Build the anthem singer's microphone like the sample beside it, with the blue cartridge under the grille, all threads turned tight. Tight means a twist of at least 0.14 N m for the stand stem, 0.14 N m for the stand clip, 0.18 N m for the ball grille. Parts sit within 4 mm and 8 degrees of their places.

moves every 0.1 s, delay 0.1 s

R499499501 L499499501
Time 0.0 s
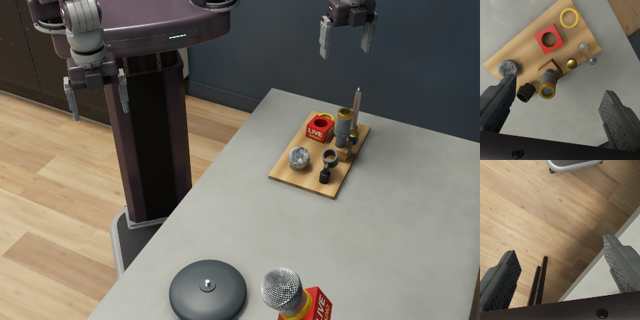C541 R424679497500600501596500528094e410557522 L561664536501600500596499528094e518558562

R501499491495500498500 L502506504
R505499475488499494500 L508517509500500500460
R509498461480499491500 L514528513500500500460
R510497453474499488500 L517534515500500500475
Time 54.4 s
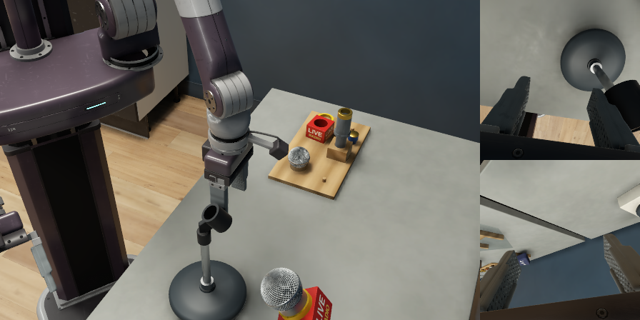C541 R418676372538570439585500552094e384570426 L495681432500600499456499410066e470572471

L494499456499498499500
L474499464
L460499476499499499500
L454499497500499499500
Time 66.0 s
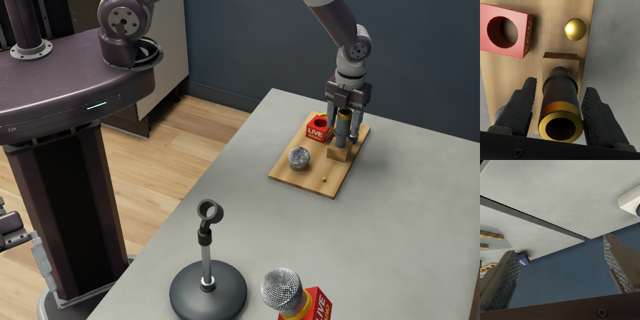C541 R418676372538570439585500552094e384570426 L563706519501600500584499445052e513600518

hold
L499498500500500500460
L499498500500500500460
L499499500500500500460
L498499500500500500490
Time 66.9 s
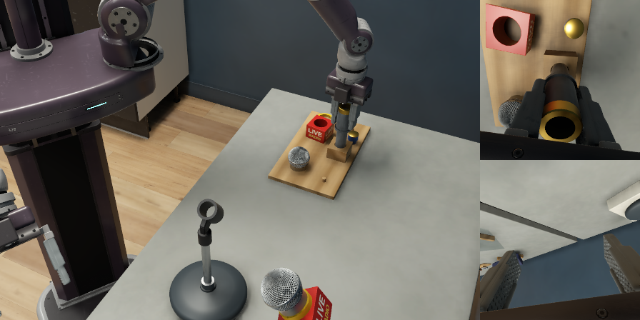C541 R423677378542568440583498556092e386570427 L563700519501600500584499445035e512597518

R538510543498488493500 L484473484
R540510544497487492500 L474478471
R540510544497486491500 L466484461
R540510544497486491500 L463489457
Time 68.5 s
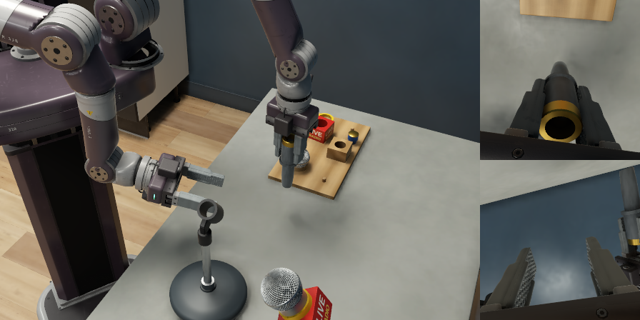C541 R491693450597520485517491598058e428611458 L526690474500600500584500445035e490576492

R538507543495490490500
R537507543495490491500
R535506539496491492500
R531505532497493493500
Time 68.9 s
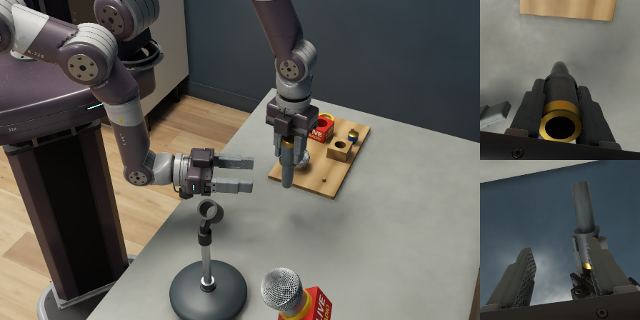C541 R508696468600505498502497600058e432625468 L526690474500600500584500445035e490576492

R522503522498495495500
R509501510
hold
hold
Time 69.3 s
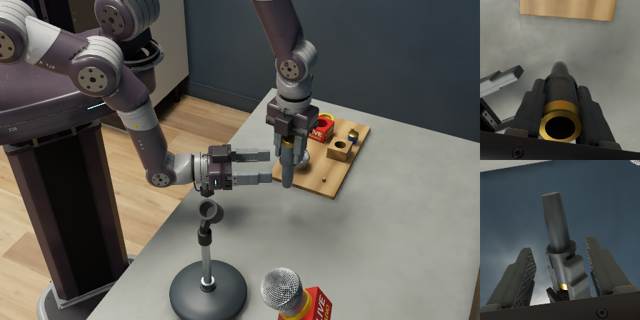C541 R516698475600500503497500600058e433633472 L526690474500600500584500445035e490576492

hold
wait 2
R499498501
hold
hold
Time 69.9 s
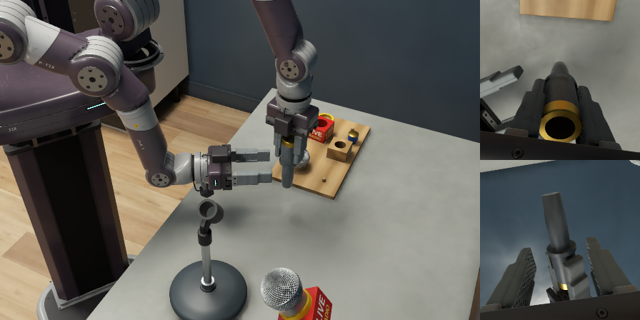C541 R516698475600500503497500600058e433633472 L526690474500600500584500445034e490576492

hold
R507498500
R516498500500500501500
R519498500
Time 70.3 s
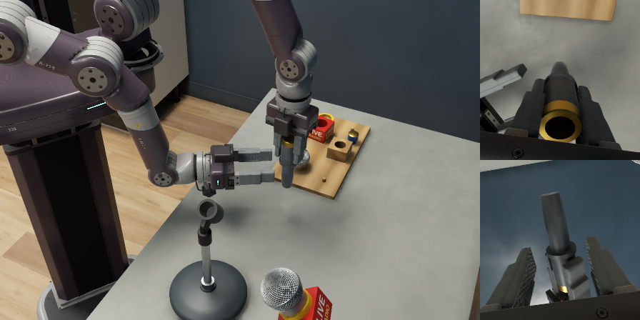C541 R518697475600500503497499600058e433633472 L526690474500600500584500445034e490576492

R517499500
R517499501
R515499501
R508499501
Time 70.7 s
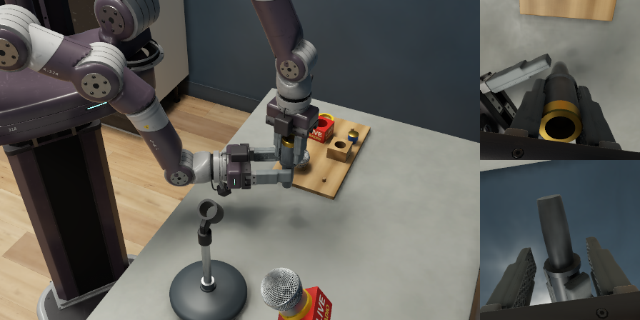C541 R526698475600501503497499600058e434636472 L526690474500600500584500445034e490576492

hold
hold
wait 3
R498499500500500500460
R498499500500500499460
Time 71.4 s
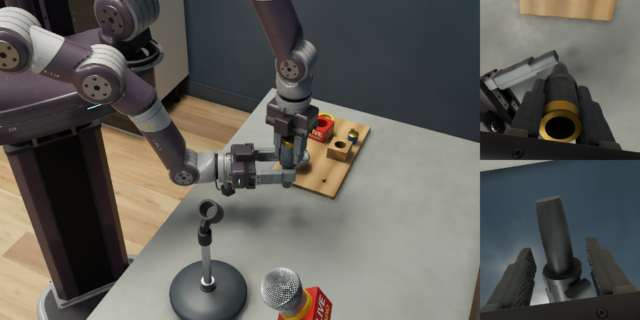C541 R528698475600501503497499600058e434638472 L526690474500600500584500445034e490576492

R498499500500500499460
R498499500500501500490
R498499500500501500490 L498499501500500501518
R498499500500500500490
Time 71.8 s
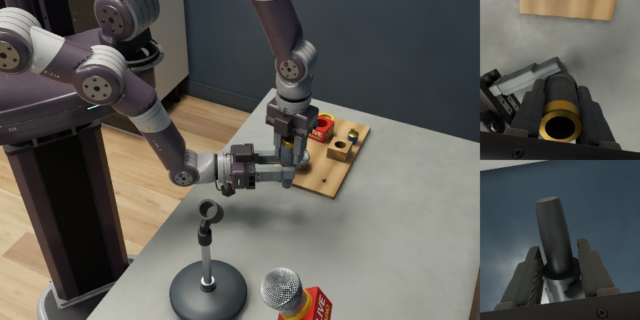C541 R528698475600500503497499600040e434638472 L526690474500600500583500445034e490576492

hold
hold
R499498501 L499497500
L499485500
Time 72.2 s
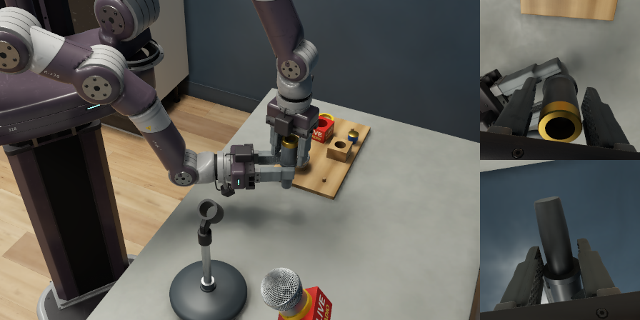C541 R528698475600501503497499600040e434638472 L526690474499600500584500445052e490576492

L499473501
L498467501
L498468502
L503479511
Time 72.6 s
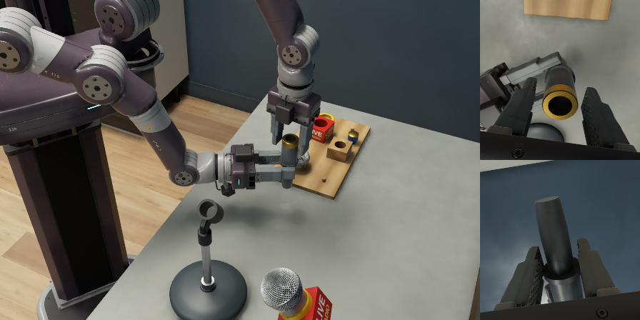C541 R528698476600501503497499600040e434638472 L526681474500600500584500445052e486570494

L509492523
L514505536
L517513544500501500516
L518518546
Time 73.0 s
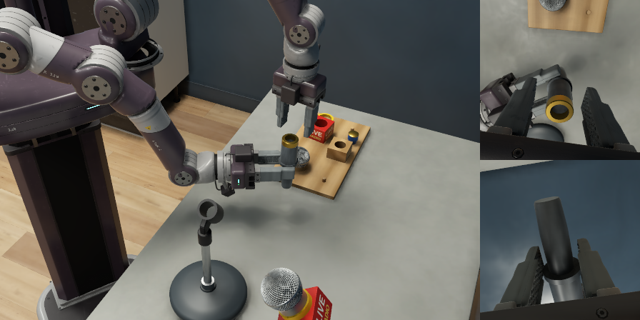C541 R528698475600501503497499600040e434638472 L530677483499600500584500445052e486568499

L518520546
L517521546
L517522546
L517523545501501498500
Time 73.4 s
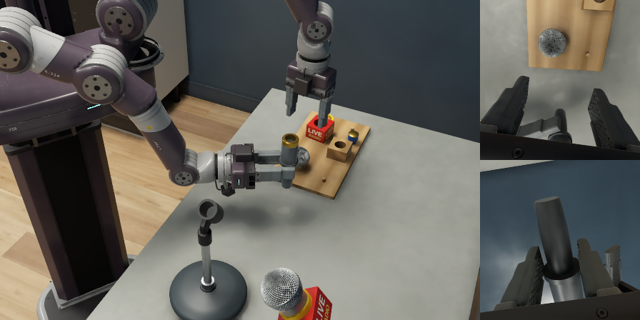C541 R528698476600501503497499600040e434638472 L538686502499600499583500445068e495574509

L517524545
L518524545
L518525545
L517526544
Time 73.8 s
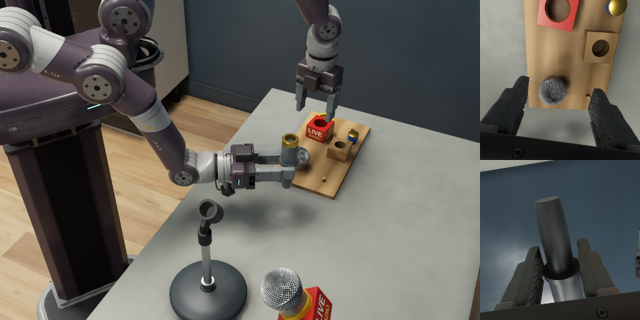C541 R528698475600501503497499600040e434638472 L546696521500600499583500444068e503584519

L516527541
L513526535
L510522526
L505513515
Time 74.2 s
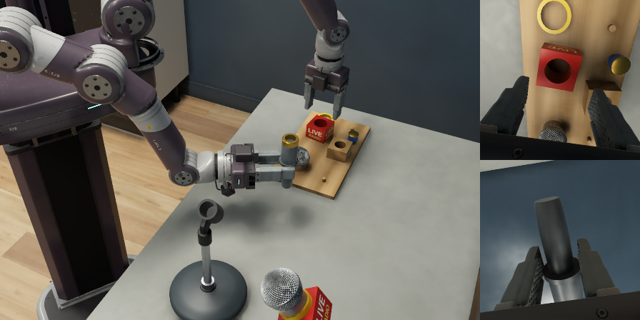C541 R528698476600501503497499600040e434638472 L553707539500600499583500444068e509596530

hold
hold
hold
hold
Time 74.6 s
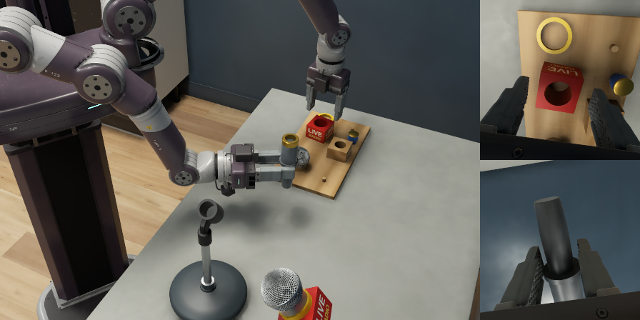C541 R528698476600501503497499600040e434638472 L555711542500600500583500444068e511600532

L496512494500501500500
L492525489500502500500
L493529491
L496525496
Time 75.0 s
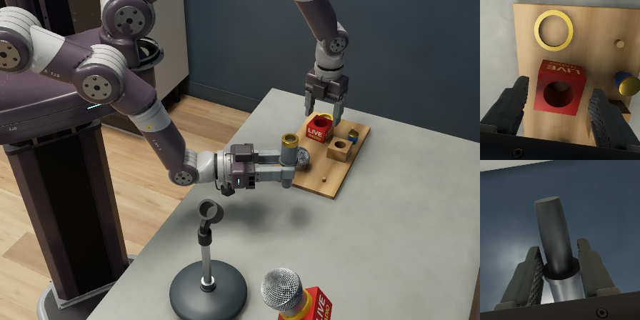C541 R528698476600501503497499600040e434638472 L554716540500600500582500443068e512604531

L498514500
L498504501
hold
hold
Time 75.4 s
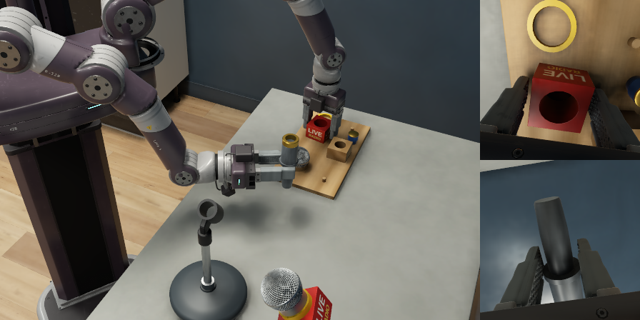C541 R528698476600501503497499600040e434638472 L553723539500600500582500442068e513609531

L499498500
hold
hold
L499498500
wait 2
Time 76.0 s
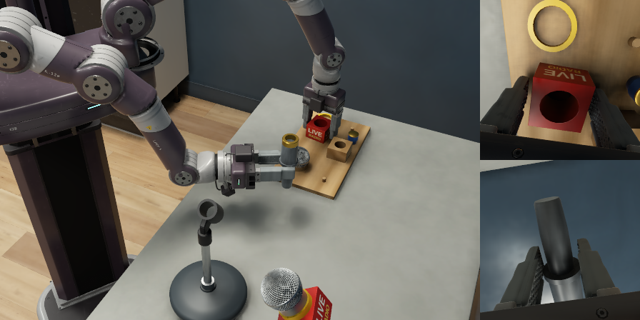C541 R528698476600501503497499600040e434638472 L553723539500600500582500442068e513609531

hold
L499499500500500499481
hold
hold
hold
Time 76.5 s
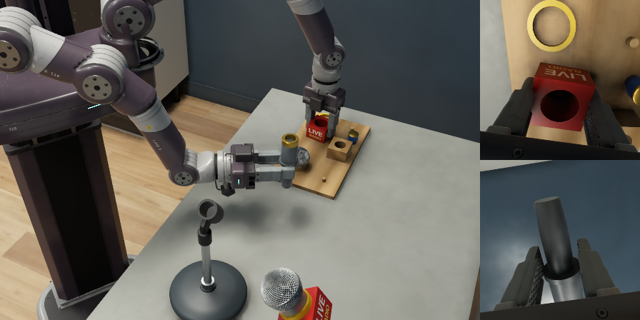C541 R528698476600501503497499600040e434638472 L553723539501600500582499442054e513609531

L498491499
L498475496499499500500
L496461489499497500500
L493455479500495501500
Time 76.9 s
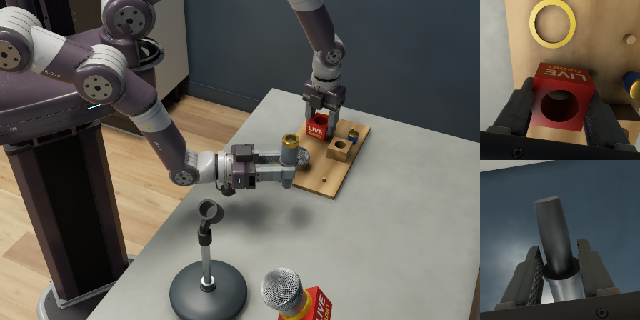C541 R528698476600501503497499600040e434638472 L553719538501600500582499443054e512605530

L490455471500495501500
L489457465500494501500
L489461461500493501500
L488463459500493501500
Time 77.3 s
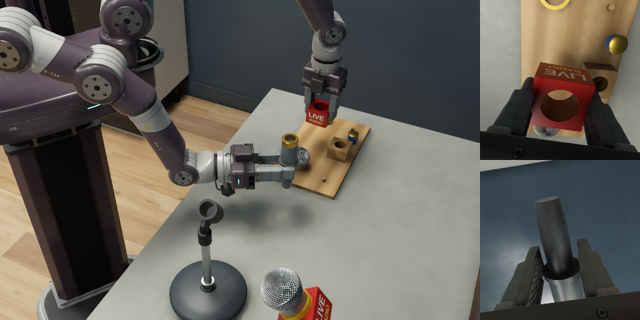C541 R528698475600501503497499600040e434638472 L550701527501600500586499449054e506589523

L487465458499493501500
L486466456499493501500
L487468455499493501500
L486469455500493501500
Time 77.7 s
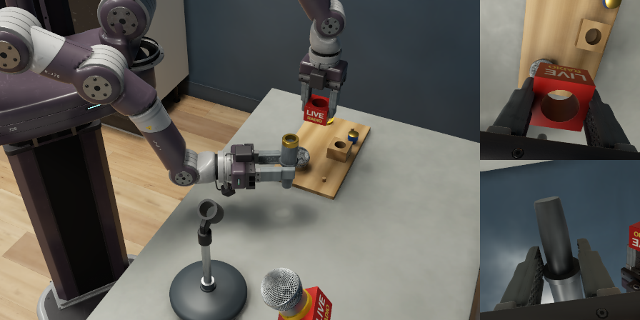C541 R528698475600501503497499600040e434638472 L545686510501600500591499459054e498577512

L486470454500493501500
L486471453499493500500
L486473453499493500500
L486474453500493501500
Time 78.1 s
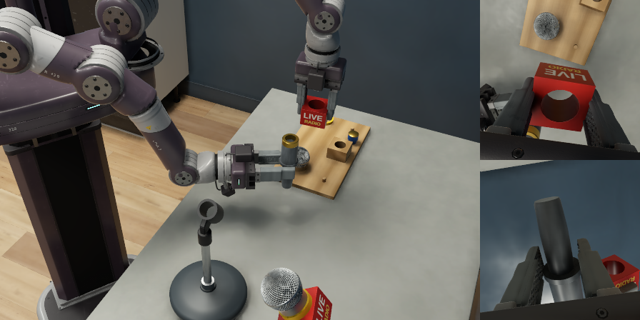C541 R528698475600501503497499600040e434638472 L540674490501600501595500468054e490570503

L486478455500495501500
L488485461499496501500
L491492473499497500500
L495496488
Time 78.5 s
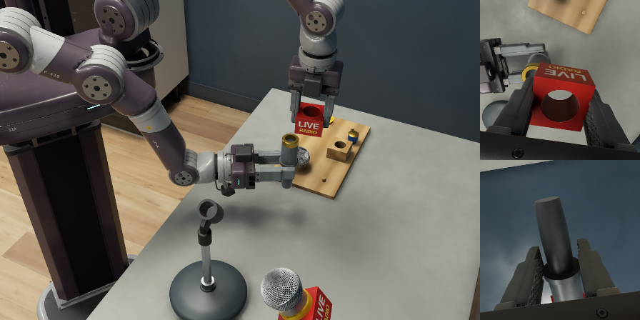C541 R528698475600501503497499600040e434638472 L535665472500600501597500476054e485567495

hold
hold
hold
hold
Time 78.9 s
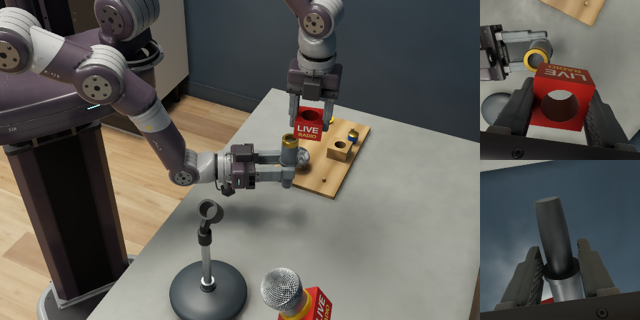C541 R528698476600501503497499600040e434638472 L534665469500600500597500477054e484566494

hold
L498500500
hold
L498499500
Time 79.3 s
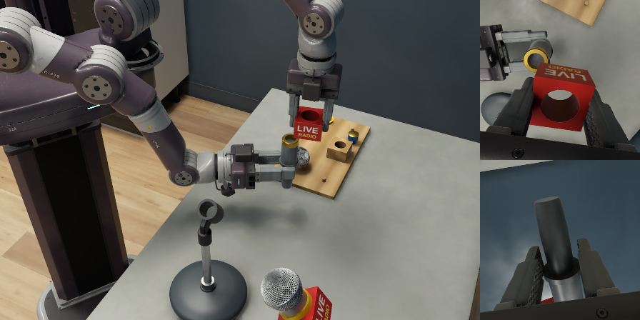C541 R528698475600501503497499600040e434638472 L534665468500600500597500477054e484567494

hold
hold
L489504507
L481509514
L479511515500500500500
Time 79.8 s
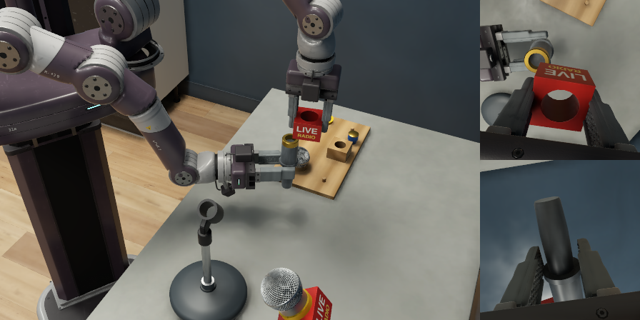C541 R528698475600501503497499600040e434638472 L533666469500600500597500477054e483566494

L482511512
L489510507
L495510503
L498509500
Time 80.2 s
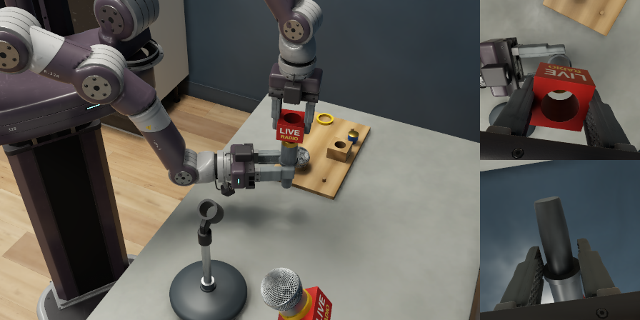C541 R528698476600501503497499600040e434638472 L526671474500600500597500477054e481565496

L499507500
L499503501
L498500501
hold
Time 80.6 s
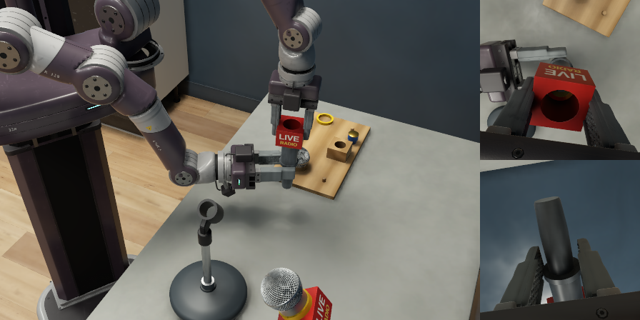C541 R528698475600501503497499600040e434638472 L526675474499600500597501477054e483567495

hold
L499508500
L499517500
L498522500
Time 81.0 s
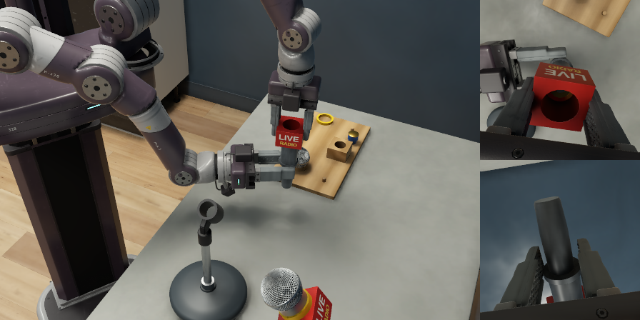C541 R528698476600501503497499600040e434638472 L526676474500600500597501477054e484568495

L498521500
L497520501
L498517501
L498510501
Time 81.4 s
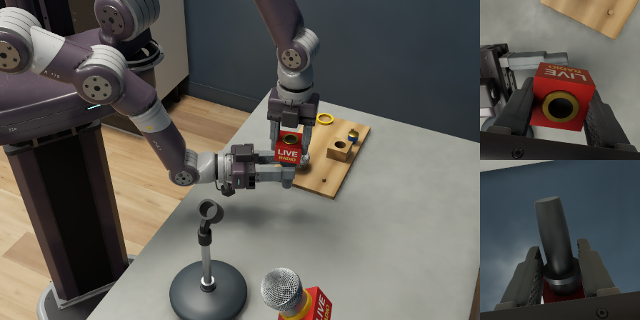C541 R528698475600501503497499600040e434638472 L526686474499600500597501477054e488573493

hold
hold
hold
L498499500501500500515
hold
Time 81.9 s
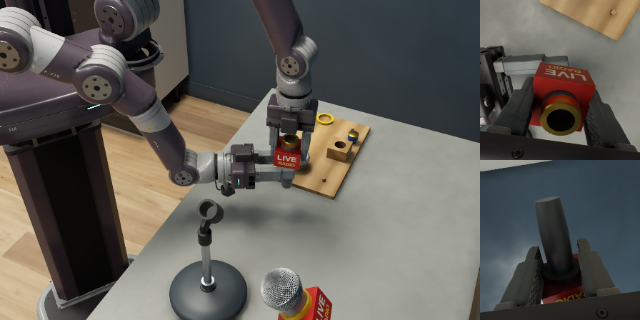C541 R528698476600501503497499600040e434638472 L526688474500600500597500477054e489575492

L499499500500500500500
hold
L499491501
L498478501
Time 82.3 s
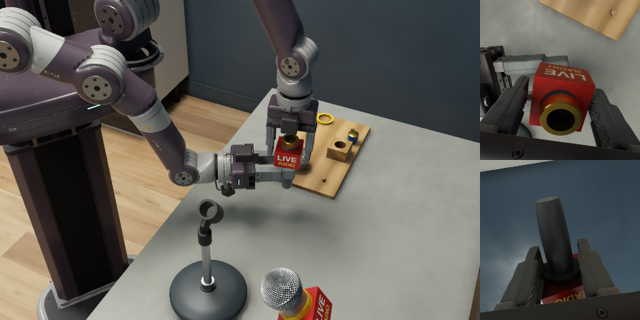C541 R528698475600501503497499600040e434638472 L526689474500600501597501477069e489575492

L498469501
L499468502
L503477510
L509491525
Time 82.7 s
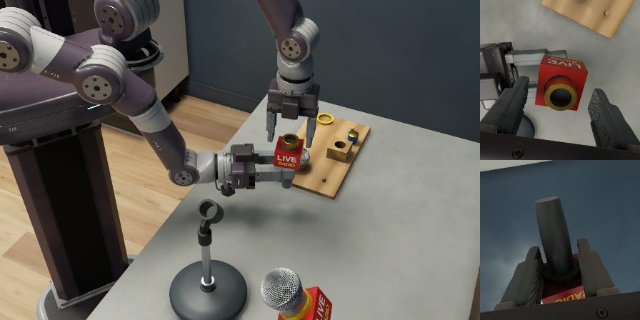C541 R528698476600501503497499600040e434638472 L526678475500600501597500477069e484569494

L514503538
L517510545
L517514549500500500492
L517516549500500499500
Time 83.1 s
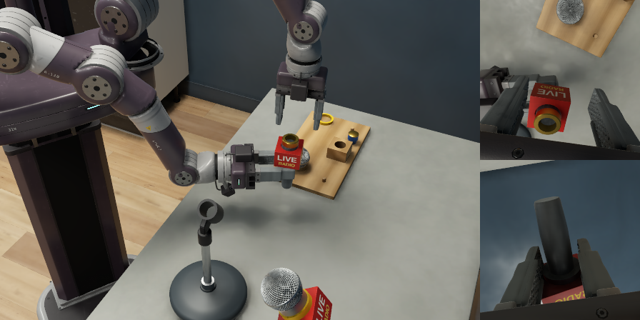C541 R528698476600501503497499600040e434638472 L532678488499600500597501477069e487569502

L517518549
L517519548
L517519548
L517520548
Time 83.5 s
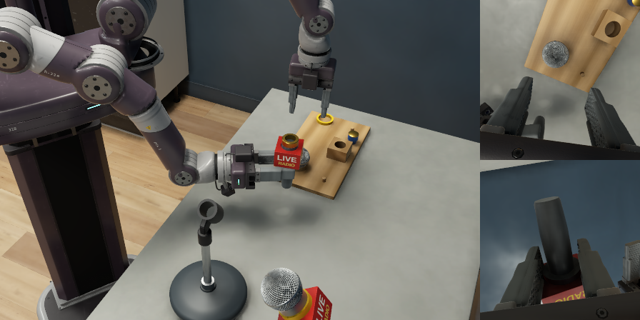C541 R528698475600501503497499600040e434638472 L539684506499600500597501477061e495575512

L517521548
L517521548
L517521548
L516522547
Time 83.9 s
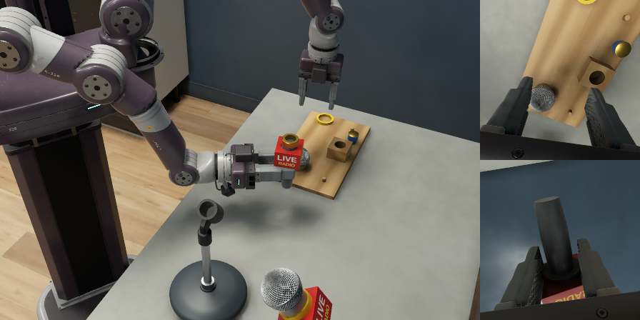C541 R528698476600501503497499600040e434638472 L548694529499600500597501477061e503584523

L516523547500500498500
L517524546
L515524542
L512523534
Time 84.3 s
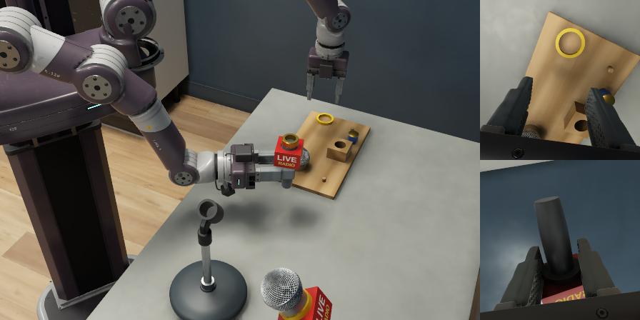C541 R528698476600501503497499600040e434638472 L555704549500600499597500477061e508596535

L507516523
L503507510
L500501502
hold
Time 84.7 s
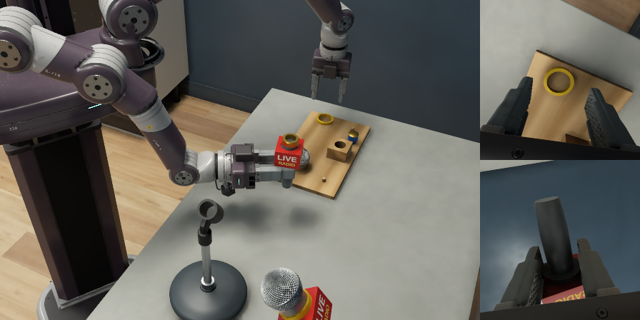C541 R528698476600501503497499600040e434638472 L559711559500600499597500477061e511606541

hold
L497510494
L496520490
L497525491
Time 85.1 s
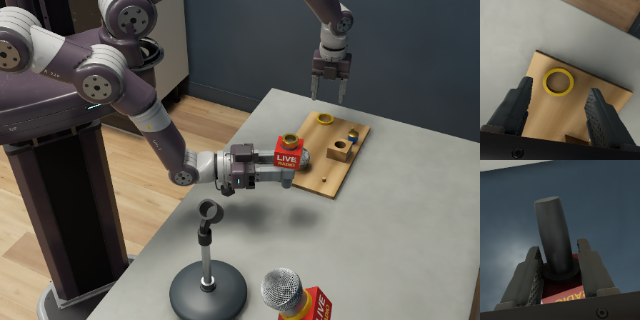C541 R528698476600501503497499600040e434638472 L559713558501600500597499477061e511607541

L498523495
L498521498
L498518499
L498510500
